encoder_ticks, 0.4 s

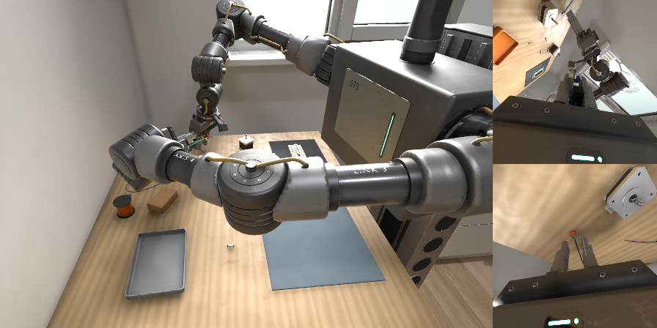R joints 116 50 -133 122 -69 -12 -157, 466 -410 832, 19 -20 -96, 72 70 -1, 23. L joints 84 -8 -83 44 -55 61 154, 515 -193 973, -55 -80 -24, 25 -43 86, 17. Torso joints 635. Base. Camera 531 492 1367, -20 -79 -57, -97 25 0
3368,2615,535,3441,1262,1911,263,23,3006,1957,1100,2544,1421,2745,3795,17,635,0,0,2048

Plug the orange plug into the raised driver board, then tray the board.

3360,2621,537,3434,1270,1909,252,23,3007,1956,1100,2543,1421,2746,3796,0,635,0,0,2048
